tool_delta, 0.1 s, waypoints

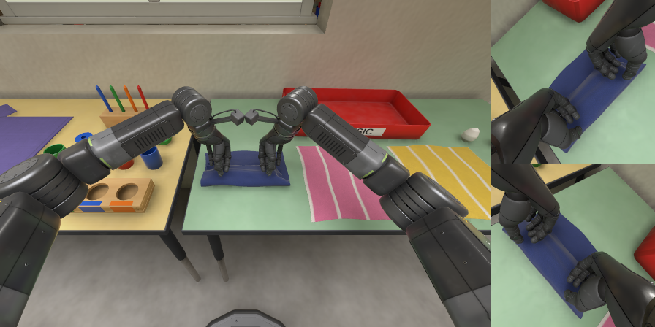R 65 459 395, -3 89 -45, -29 42 86, 12, tips 15 33 124, 21 61 125, 4 60 125, -13 61 121, -28 62 109. L -70 459 394, 4 89 -45, -27 -42 -86, 12, tips 15 -33 124, 21 -60 125, 4 -61 125, -12 -61 121, -27 -63 110. Base. Head 0 40. Camera 511, 0 74 67, 100 0 0

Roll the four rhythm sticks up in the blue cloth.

R502492506499500499499t500501500m500500500r500499500l500500500 L502508506500500501499t500500500i500500500m500501500r500500500l500500500 B500500500 E504500
